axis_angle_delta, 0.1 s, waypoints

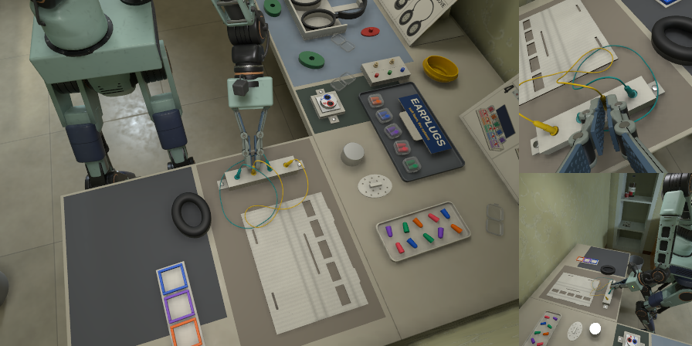R 365 335 851, 72 -9 -69, -14 -99 -1, 6. Base. Camera 762 240 1561, -45 13 -88, 22 98 3

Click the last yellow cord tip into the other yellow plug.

position: 0.0 0.0 0.0; rotation: -0.30 0.95 -0.01 0.8; gripper: 1.9
base: 0.0 0.0 0.0
